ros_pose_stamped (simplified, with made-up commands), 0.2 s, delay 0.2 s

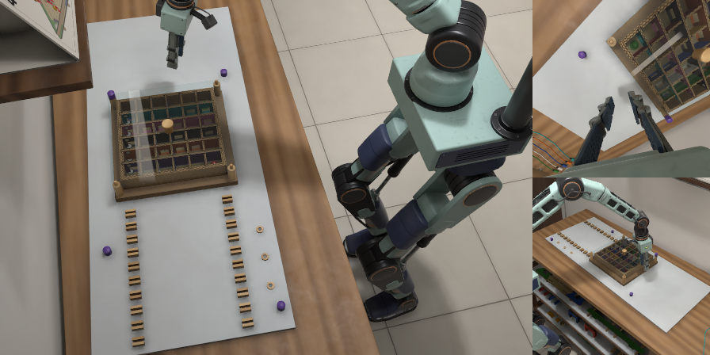R 578 -323 134, 17 -8 -98, 44 90 0, 34. Base. Camera 602 793 1231, -12 -54 -83, -97 22 0
pose: {position: {x: 0.5779, y: -0.3229, z: 0.1344}, orientation: {x: 0.225, y: 0.970, z: -0.023, w: 0.091}}
gripper: {position: 0.0337}
base: {forward: 0.0000, left: 0.0000, turn_left: 0.000}

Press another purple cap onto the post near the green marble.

pose: {position: {x: 0.4749, y: -0.3473, z: 0.1303}, orientation: {x: 0.354, y: 0.935, z: -0.010, w: 0.014}}
base: {forward: 0.0000, left: 0.0001, turn_left: 0.000}
